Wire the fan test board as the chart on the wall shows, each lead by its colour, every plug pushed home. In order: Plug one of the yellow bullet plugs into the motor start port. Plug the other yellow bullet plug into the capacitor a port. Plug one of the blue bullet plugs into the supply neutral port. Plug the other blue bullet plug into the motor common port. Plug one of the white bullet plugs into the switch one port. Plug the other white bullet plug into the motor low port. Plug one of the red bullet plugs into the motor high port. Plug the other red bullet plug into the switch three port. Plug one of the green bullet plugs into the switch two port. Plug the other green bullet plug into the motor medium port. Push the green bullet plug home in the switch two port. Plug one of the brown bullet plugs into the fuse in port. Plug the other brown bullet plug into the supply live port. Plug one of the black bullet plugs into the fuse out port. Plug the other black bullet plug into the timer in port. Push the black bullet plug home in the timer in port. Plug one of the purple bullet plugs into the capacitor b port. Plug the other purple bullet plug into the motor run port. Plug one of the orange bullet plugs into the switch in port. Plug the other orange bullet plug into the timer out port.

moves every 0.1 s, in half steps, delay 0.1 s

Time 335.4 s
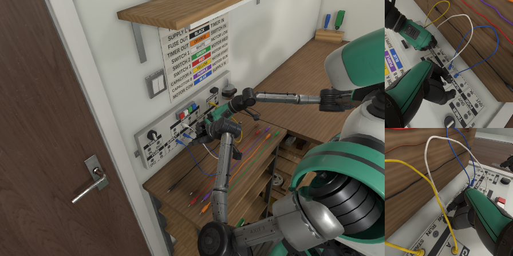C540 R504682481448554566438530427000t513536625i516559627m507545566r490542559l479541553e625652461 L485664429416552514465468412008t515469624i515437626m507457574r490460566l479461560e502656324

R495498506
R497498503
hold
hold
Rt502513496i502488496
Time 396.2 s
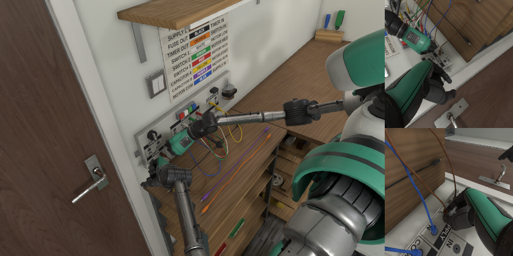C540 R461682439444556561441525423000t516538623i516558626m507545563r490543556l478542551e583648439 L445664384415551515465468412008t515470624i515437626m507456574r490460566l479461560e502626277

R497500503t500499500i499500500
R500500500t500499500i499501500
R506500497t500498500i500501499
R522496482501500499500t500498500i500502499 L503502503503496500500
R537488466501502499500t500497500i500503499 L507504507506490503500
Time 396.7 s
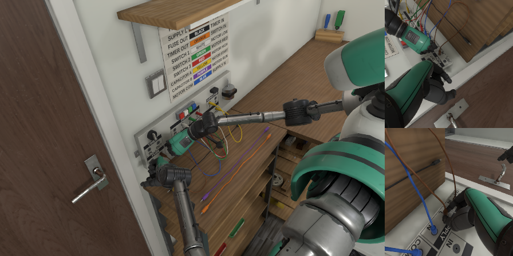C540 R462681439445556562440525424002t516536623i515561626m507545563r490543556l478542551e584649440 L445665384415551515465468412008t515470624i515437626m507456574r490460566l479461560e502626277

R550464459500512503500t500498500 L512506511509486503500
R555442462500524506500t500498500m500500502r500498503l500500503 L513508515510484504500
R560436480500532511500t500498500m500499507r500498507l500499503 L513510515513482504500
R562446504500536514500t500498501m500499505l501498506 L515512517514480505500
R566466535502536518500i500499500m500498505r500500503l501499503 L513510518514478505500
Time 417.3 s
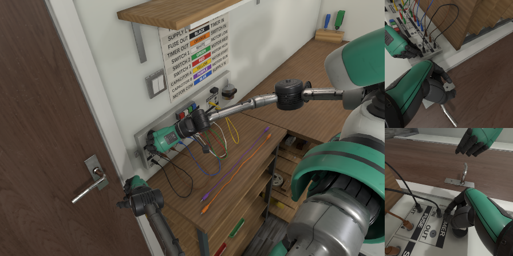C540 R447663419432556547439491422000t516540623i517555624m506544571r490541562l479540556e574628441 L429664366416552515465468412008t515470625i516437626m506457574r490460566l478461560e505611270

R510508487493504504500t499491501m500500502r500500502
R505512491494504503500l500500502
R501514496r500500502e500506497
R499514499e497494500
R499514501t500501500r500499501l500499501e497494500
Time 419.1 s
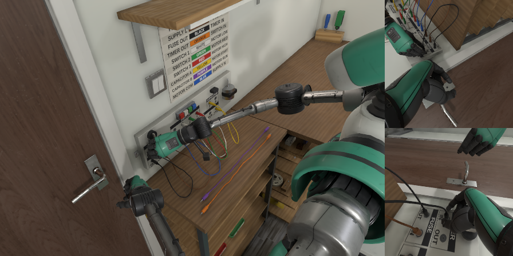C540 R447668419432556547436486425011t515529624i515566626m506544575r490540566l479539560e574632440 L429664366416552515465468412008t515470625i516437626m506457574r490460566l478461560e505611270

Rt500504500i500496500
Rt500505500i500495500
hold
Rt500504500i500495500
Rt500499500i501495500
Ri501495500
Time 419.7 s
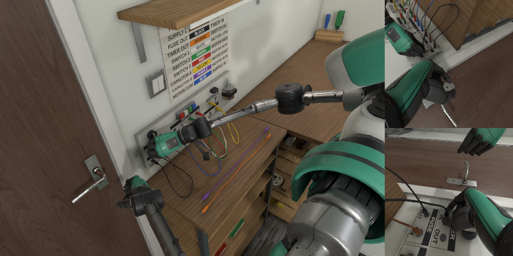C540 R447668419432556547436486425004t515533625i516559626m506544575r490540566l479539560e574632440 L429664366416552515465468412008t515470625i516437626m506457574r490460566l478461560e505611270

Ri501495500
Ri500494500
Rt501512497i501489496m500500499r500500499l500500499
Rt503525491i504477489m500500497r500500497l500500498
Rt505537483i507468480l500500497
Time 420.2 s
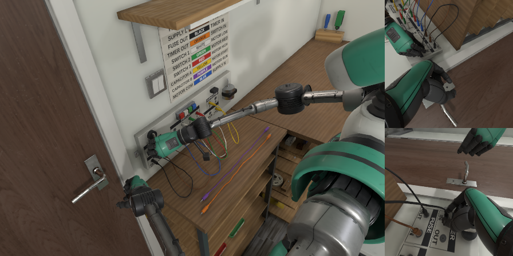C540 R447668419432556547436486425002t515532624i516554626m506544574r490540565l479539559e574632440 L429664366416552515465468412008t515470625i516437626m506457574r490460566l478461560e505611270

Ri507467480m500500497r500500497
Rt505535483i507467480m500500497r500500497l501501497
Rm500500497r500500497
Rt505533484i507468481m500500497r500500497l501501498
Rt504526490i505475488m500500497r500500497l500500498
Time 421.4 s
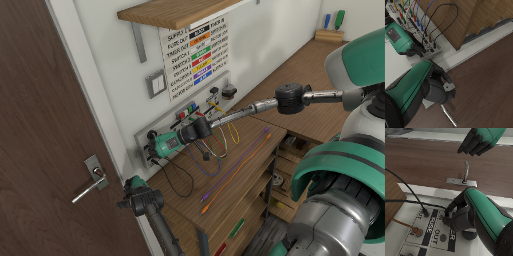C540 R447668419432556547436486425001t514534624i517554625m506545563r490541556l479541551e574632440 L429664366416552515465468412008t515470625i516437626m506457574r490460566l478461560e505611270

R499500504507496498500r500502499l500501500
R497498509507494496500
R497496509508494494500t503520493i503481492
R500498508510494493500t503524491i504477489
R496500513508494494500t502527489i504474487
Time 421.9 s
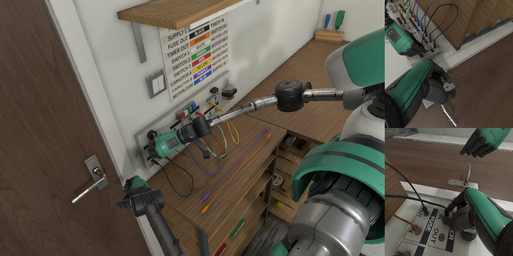C540 R447668419432555548439492421001t516534624i517554625m506545563r490543556l478542551e573628440 L429664366416552515465468412008t515470625i516437626m506457574r490460566l478461560e505611270

R492500517t502530487i504470483
R492498517t503532485i506467481
R493498516t503533484i506466480
hold
hold
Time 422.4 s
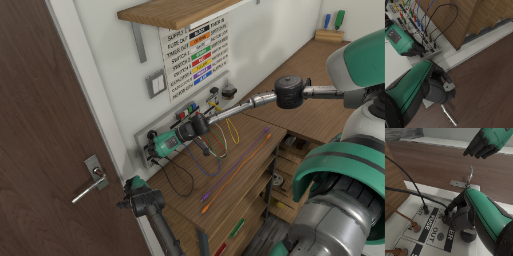C540 R446668420432556547441496419000t517535624i517555626m506545563r490543556l478542551e572625440 L430664365416552515465468412008t515470625i516437626m506457574r490460566l478461560e505611270

R491500516
R489500517
hold
hold
hold
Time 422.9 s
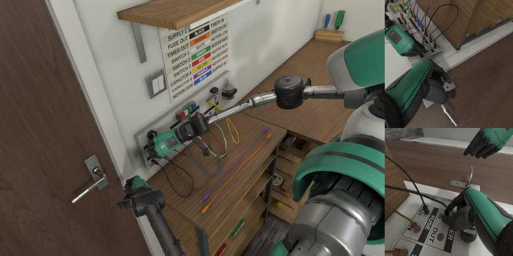C540 R446668420432556547441496419000t517535624i517554625m506545563r490543556l478542551e572624439 L430664366416552515465468412008t515470625i516437626m506457574r490460566l478461560e505611270

R496500510
R502500504
R503500500503500500500t502534483
R503498497
R503498497
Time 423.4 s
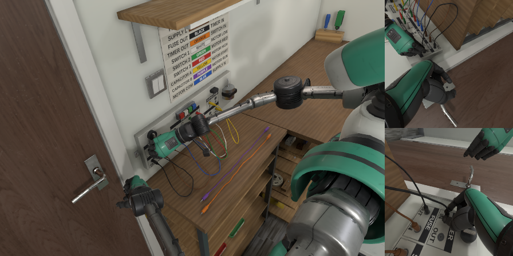C540 R447668419432555548441497419000t516535624i517554626m506545563r490543556l478542551e572625440 L429665366416552515465468412008t515470625i516437626m506457574r490460566l478461560e505611270

Rt504531485i506468482
Rt503523491i504476488m500501499l500500499
Rt503515495i503483493
Ri503483493m500500499
hold
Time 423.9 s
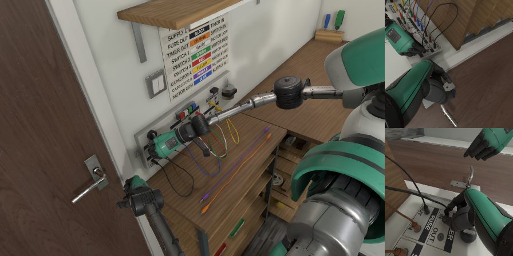C540 R447668420432555548441497419000t516535624i521554626m506546562r490543555l478542550e573625440 L429664366416552515465468412008t515470625i516437626m506457574r490460566l478461560e505611270

Rt503520493i499480491
R501500499t501510497i499489496
R499498501t501500500i501500500
R497498503t501499500i503500500
R500500500t500498500i502501500
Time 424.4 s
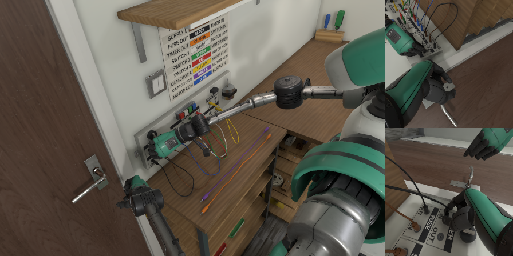C540 R447668420432555548441497419002t516534624i520556626m506545562r490543555l478542550e572625440 L429664366416552515465468412008t515470625i516437626m506457574r490460566l478461560e505611270

R512500490t500498500i501501500 L504500501501498501500
R529496475t500498500i501502500 L514504505506494503500
R544482465499508499500t500496500i498506500m500499505r500498504l501498502 L527506512510490504500
R553464462500520500500t499498500i497506499m500498507l501498505 L539506517513486504500
R562460475500530503500t499500500i495504499m500498508r500498507l501497505 L547510520514484505500
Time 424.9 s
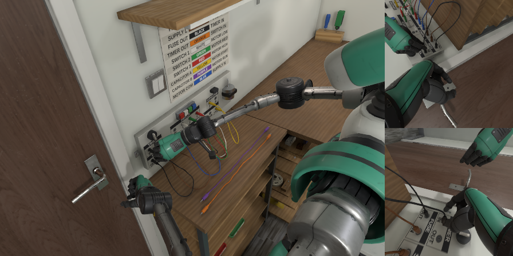C540 R455664413435555552436497423008t516529624i520561626m506544566r490542558l478540552e577630444 L434666368414549512472473408008t515470625i516437626m506457574r490460566l478461560e505610269

R572468499502536507500m500500506r500500504l500499505 L550512520519484507500
R583484526503534511500i497500500m500500505r500500504 L550512523520482508500
R589502545503530514500i499500500m500500502r500500502l500501503 L550510525519482507500
R595516557505526515500i499500500m500500502r500500502l501500502 L550510525520482508500
R595518559506526514500r500500502e573534539 L549510524520482508500
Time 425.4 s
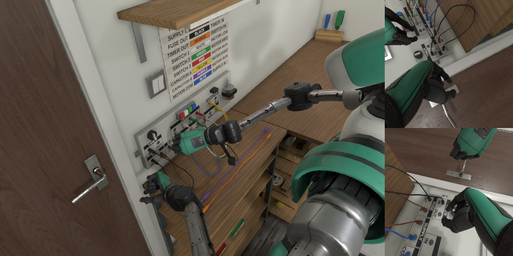C540 R478661421446548569418490444008t515530624i516563625m506543573r490541564l478539558e591640453 L447669374409542506488488401008t515470625i516437626m506457574r490460566l478461560e505614270

R595518559506526514500l500500501e573528533 L549508524520480508500
R594520558506526514500r500499501l500500501e574526529 L550510523517480508500
R594520558505526513500r500499501 L550510523517482508500
R594520558505526513500 L549510524517482508500
R595520559506526514500 L549510524519482509500
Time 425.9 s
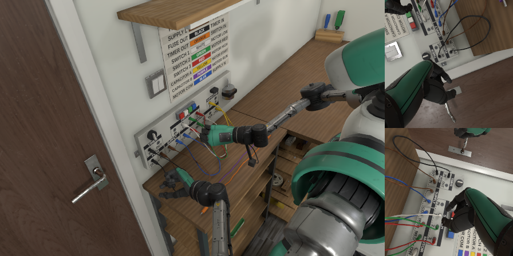C540 R503665438458539582409480463008t515530624i515563625m507543574r490540566l479539560e612647461 L460671380406535496506506400008t515470625i516437626m506457574r490460566l478461560e504631275

R595520559506526514500e578508516 L547512523520482508500
R594518561506526514500 L547510523519480507500
R594518561506526514500 L549512524517480505500
R594520561506526514500 L549514524516480507500
R594520561506526514500e569492505 L547516525516478504500
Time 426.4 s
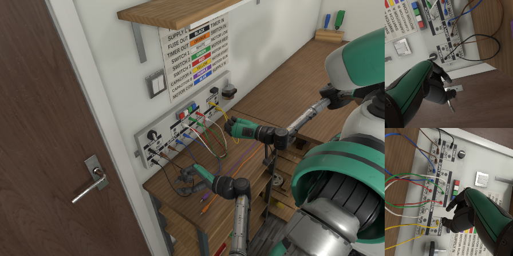C540 R528669454473530591407468483008t515530624i515563625m507543574r490540566l479539560e633648464 L474674386406531485523523405008t515470625i516437626m506457574r490460566l478461560e510653286

R594522561505526510500e564486505 L546520527511476500500
R591524561500530508500e558488500 L543524527510476495500
R585530561496534504500e547492497 L539526523505476491500
R577532559490536499500 L533526520502476489500
R564538552486536495500 L528528520498478484500
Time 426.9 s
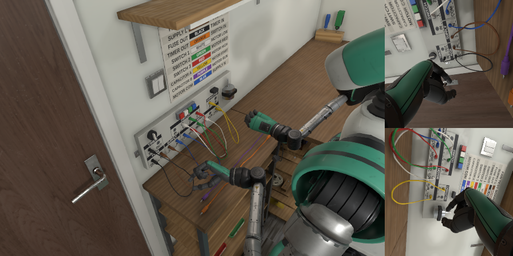C540 R552675470497532595408462509008t515530624i515563625m507543574r490540566l479539560e648645464 L485681392413537467544528415008t515470625i516437626m506457574r490460566l478461560e521670303

R548538545481534491500 L520528519497480483500
R538538538480532486500 L517528516497480480500
R532536536478532485500 L517528516497480480500
R531536534477532487500 L517526516495482482500
R531536534477530489500 L516528515495482482500
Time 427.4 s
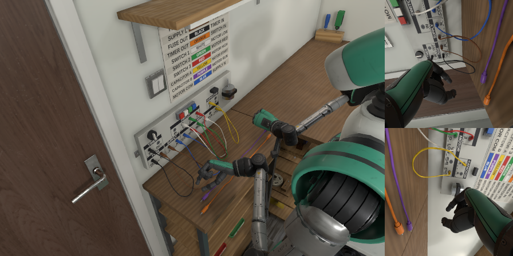C540 R564686481528547584412477542008t515530624i515563625m507543574r490540566l479539560e648646463 L491689396428549451563516424008t515470625i516437626m506457574r490460566l478461560e528676317

R531538534478530488500 L512532514497482483500
R529542533480530489500 L507542513498484487500
R519546526484526491500e482508499 L502542510500488492500
R505548515490518496500 L500536506501492496500
R499536507497510500500 L497522503
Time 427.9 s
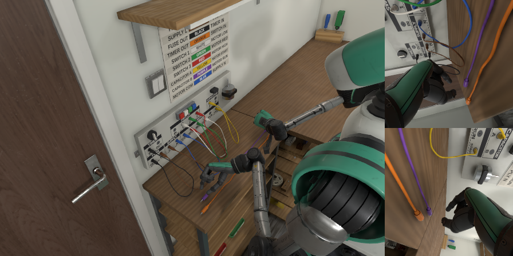C540 R570698488551556566424493564008t515530624i515563625m507543574r490540566l479539560e644649463 L493699399441555441574508433008t515470625i516437626m506457574r490460566l478461560e534678325

R499518501500504500500 L499510501
hold
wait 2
R500500500
L499498499
R500500500
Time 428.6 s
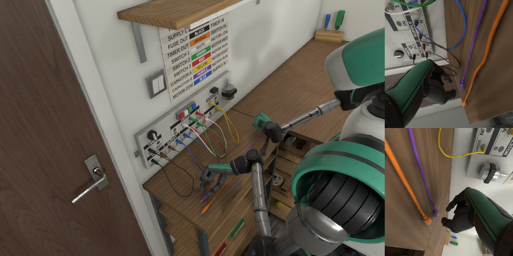C540 R570701488552556565425493566008t515530624i515563625m507543574r490540566l479539560e643650462 L493701399441556442574508433008t515470625i516437626m506457574r490460566l478461560e534678325

hold
hold
R500514500500498500500 L500514503500498500500
R500526500500496500500 L500528503
R500530500 L501532501
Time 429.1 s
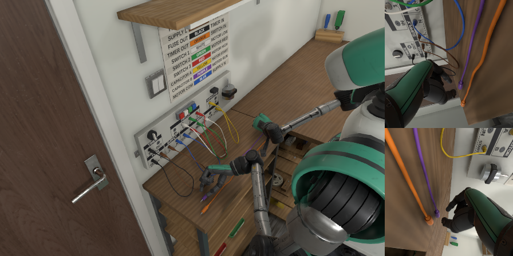C540 R570703488551556566425493565008t515530624i515563625m507543574r490540566l479539560e643650462 L493703399441556441574508434008t515470625i516437626m506457574r490460566l478461560e534678326

R500526500 L501528501
R500522500500498500500 L501522501501500499500
R499518499 L500518500
hold
Lt504500500
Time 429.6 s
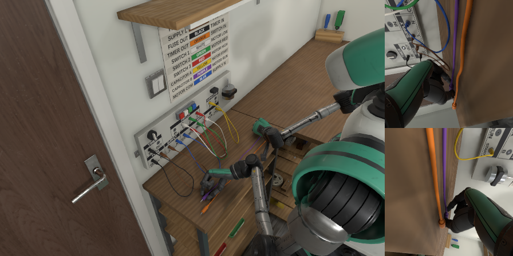C540 R570708488550555566424492564007t512531624i515563625m507543574r490540566l479539560e642652460 L493708399442556441575509434007t512469624i515437626m506457574r490460566l478461560e536679326

Rt504500501 L499508499499500499500
Rt505500501 Lt505500500
Rt504502501i500497500 Lt505497500i501504500
R501506501t504505500i501495500 Lt504495500i501506500
Rt504506500
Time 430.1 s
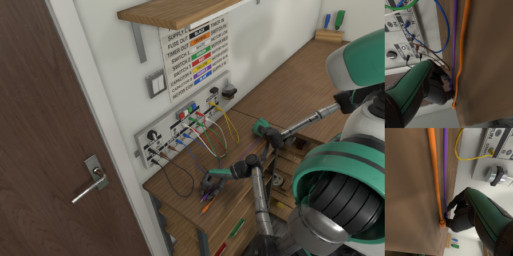C540 R570708488550555566423492564006t512532625i515563626m507543574r490540566l479539560e642652460 L493708399441556441574508434007t512469624i515437626m506457574r490460566l478461560e536679326

Rt503507500i501493500 Lt503495500i501508499
R501506501t503506500i501493500 Lt503495500i501509499
Rt503506499i501491499 Lt503495500i501509499
Ri501493498 Lt503495500i502510498
Rt503509497i502489496m500500499r500500498l500500499 Lt503496499
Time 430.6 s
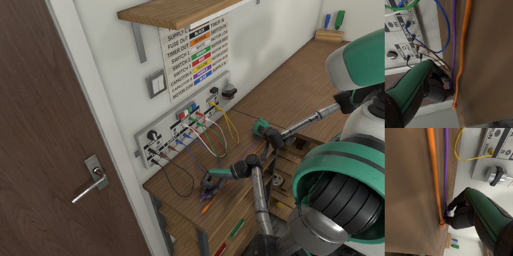C540 R570708488550555567423492564000t512536625i515560627m506543574r490540566l479539560e642652460 L493708400441556441574509434001t512464625i515440627m506457574r490460566l478461560e536679326

Rt504513496i503484494m500500497r500500497l501500497 Lt503492497i502514495m500500498r500500498l501500498
Ri503483494 Lt504488495i503518493m501500497r500500497
Rt503512496m500500497r500500497l501501497 Ll501500497
Rm500500497r500500497l501500497 Li503518494m500500497r500500497
R503506500m500500497r500500497 Lt503489497m500500497r500500497l501500497
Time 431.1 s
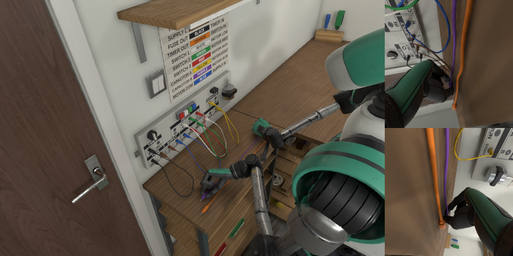C540 R570708488550555567423492564000t513538624i515560627m507544570r490540562l479540556e642652460 L493708400441556441574509434000t513462623i515441627m507457571r490460563l479461557e536679326

R503502500m500500497r500500497l500500498 L501504496
R503496500 L501498496m500500497r500500497l500500498
R503484497m500500497r500501497l500500498 L504482498m500500497l500500498
R501468496499498499500t502511496i502486495m500500497l500501498 L507462501499504499500e487496499
R500458497498490496500t502508498i502490497m500500497 L510450512497516500500t502491497i502511496m500500497r500499497l500499498
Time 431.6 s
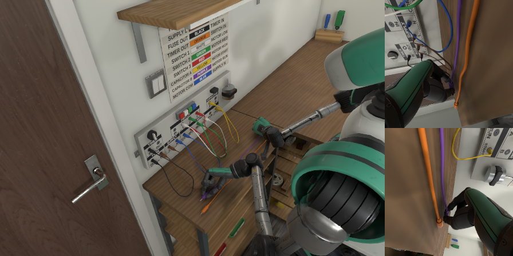C540 R570705487550556567423493563000t513537624i516558626m507544565r491541558l479540552e643651461 L494704400441556442574508433000t514464624i516443626m507456566r490460559l479461553e535679326

R499454501500480494500t502507498i501492497m500501499r499502500 L513450524494528500500t501494498i501508497m500499498r500499498
R497460506501474493500i501492498l500501501 L515456531493534499500m500499499r500498499
R497468509500470492500m500500501 L514462532493538499500t501492498i501507498m500500501l500499501
R496472510500468492500m500500502r500500501l500500501 L511464532494538500500r499499501
R497472509500468492500t501509497 L511464532494538500500t501491498i501508498
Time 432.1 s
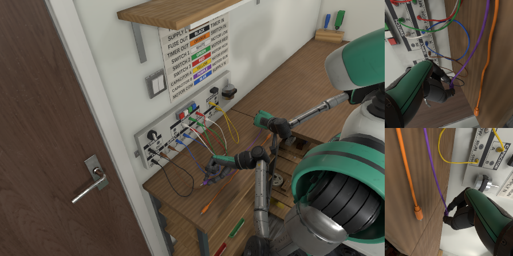C540 R569695489536553577410498543000t513536625i516558626m507544565r490542558l478541553e652642464 L497693408426553459550503413001t513465624i516443626m507456565r490458558l478459553e529677323

R497472509500468492500t502510497i502490497 L514464532493538499500t502490497i502510497
R496472510500468492500t501509498i501491497 L514464532493538499500t501492498i501509498
R496470510500470492500t501508498 L512464536494538500500t502490497i502510497
R496470510500470492500t501510497i501490497m500500499 L513466542494538500500t502489497i502511496m500499499r500500499l501500499
R498472511501468493500t502512496i502489496m500500498r500500499l500501499 L517466549493538499500t502488496i502513495m500499498r500499498l500500498e471482514
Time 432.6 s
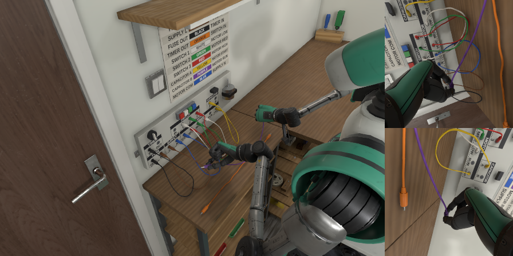C540 R567688492518550584402505518000t513536625i516558626m507545566r490542559l478541553e660634466 L499684418416552482520497402000t513465624i516443627m507456566r490458558l478459553e525674322

R496472513501468493500t502510497i502490497 L520464555494538497500t502487496i502513495
R493472516500468492500t502511497i502489496r500501498 L520464560494538497500t502485495i502514495
R492472517500468492500t502512496i502488496m500500499 L522466567496538499500t502486496m500500499l500499499
R493472519500470492500t502513496i502486496m500500499l500500499 L522466573494538500500r500500499
R493472519500470492500t502515495i502486495 L524466577493538499500
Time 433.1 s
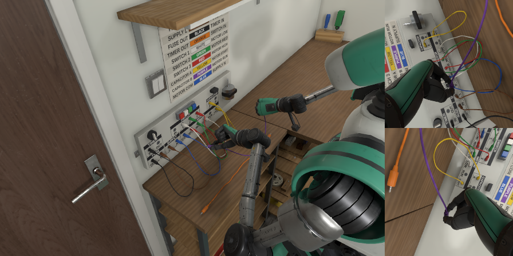C540 R564680496494549587402514486000t513537625i516558626m507545564r490543557l478542552e670621464 L505674437415552511482490402000t513464624i516443626m507455563r490457556l478458551e517669331

R491472522500468492500m500500499r500500499 L525466581494538497500
R489472523500468492500t502514496 L525466581494538497500
R488472524500468492500 L524466580494538497500
R488472524500468492500 L522470581496538499500
R488472524500470492500 L518488586496536499500
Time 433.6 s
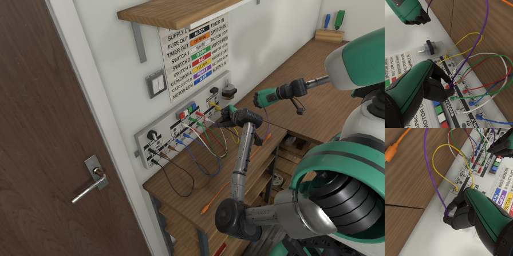C540 R561673501475550583411521460000t512536625i516558626m507545563r490543556l478542551e673616463 L512666458423554533452485413000t513464625i516443626m507455563r490457556l478458551e514662344

R488472524500470492500 L513512586496532499500
R488472524503468491500 L499548574497522497500
R488472524503468491500 L492576561
R487474523500470492500 L498574558
R488476522500472492500 L510554559
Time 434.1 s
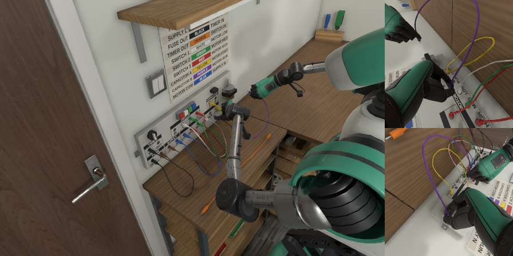C540 R557666508457552574427528437000t512536625i516558626m507545563r490543556l478542551e672614463 L513676478431556546436483425000t513464625i516443626m507455563r490457556l478458551e516656356

R491482516500478494500t504513496i502488496 L513532556t503486496i502516495
R493486510500484497500t503509497i501492497 L508520546e520476540
Rt503508498i501493498m500500501r500500501l501500501 L504508525e506480522
Rm500500502r500499502 L500504506500500500500
Rl501499502 Lt503486496i503514495
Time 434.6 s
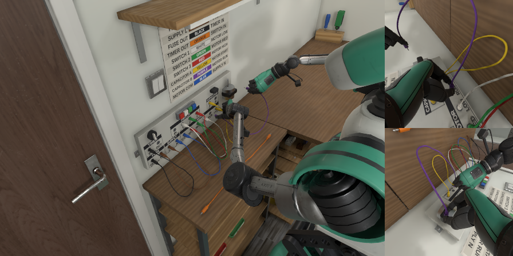C540 R554663510448554566439530427000t513536625i516559626m507545564r490543557l478542552e669615465 L515682489431556546436483425001t513465625i516444627m507455563r490457556l478458551e522652367

Rm500500502 Lt503490497i502511496
Lt502491498i501509497m500500501r500500501l501501501
Lm500501502r500501502l501501502
R500498500
L500498500m500501502r500501502
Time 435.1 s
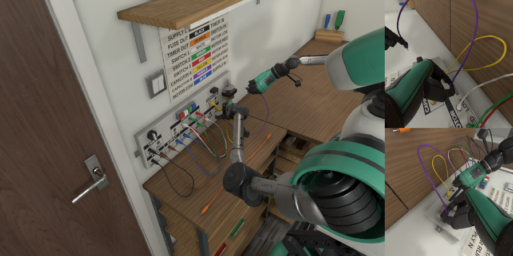C540 R554663510448554567439531427000t513536625i516559626m507545566r490542558l479541553e669615465 L515682489431556546436483425001t513466625i516444626m507456565r490458558l478459552e522652367

hold
hold
hold
hold
L495500509501498501500
L489502517501494501500e505484518
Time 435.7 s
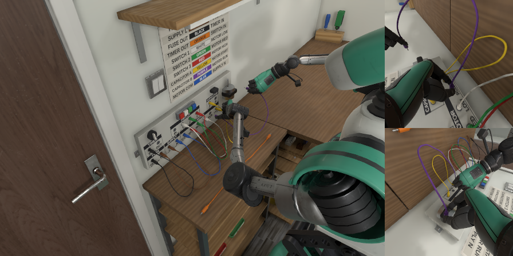C540 R554663510448554567438531427000t513536625i516559626m507545566r490542558l479541553e669615465 L515682489431556546436483425001t513466625i516444626m507456566r490459559l478459553e522652367

L489500520e501478520
L489498514501496501500e499480516
L490500510500498500500e498484511
L493500507e496484507
L494498503
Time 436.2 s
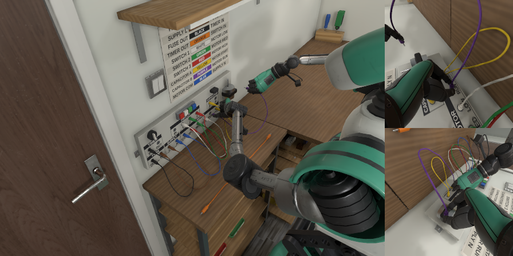C540 R554663510448554567438531427000t513536625i516559626m507545566r490542558l479541553e669615465 L512682493429555544439483423001t513466625i516443626m507456566r490459559l478459553e522647371

hold
hold
Ll501500501
Lt502489497i502511497m500500501
L500500500t503484495i503517494
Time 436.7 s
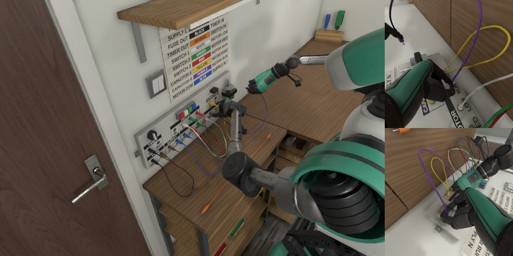C540 R554663510448554567438531427000t513536625i516559626m507545566r490542558l479541553e669615465 L512682494429555544439483423001t513466625i516443626m507456566r490458559l479459553e522646371

L499500501500502500500t503479493i504521492m500499499r500499499l500500499e493490502
L494500503496506502500m500499498r500499498e489480506
L487500505492508506500t503477492i504523491m500500497l500499498
R500500500t501508497r500500501 L482500508489510506500t504474489i505526488m500500498r500499498e495468517
L478500512489508506500t504470487i505529486e496460521
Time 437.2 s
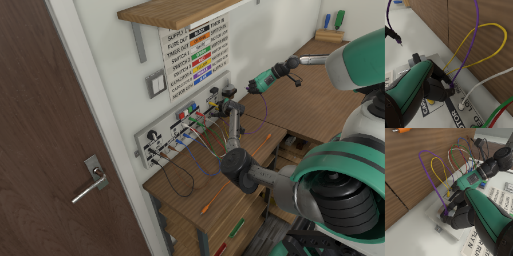C540 R555662510448553567438531427000t513537625i516559626m507545566r490542558l479541553e669615465 L511682494429555545436477427000t514465625i517445627m507456564r490457557l478458551e521642373

L475498515493506504500t505467485i506533483m500499499e502466521
L474500514494504503500t505464483i507536480e506476517
L475500509t505461480i508538477e505486513
L479502508e503492506
hold
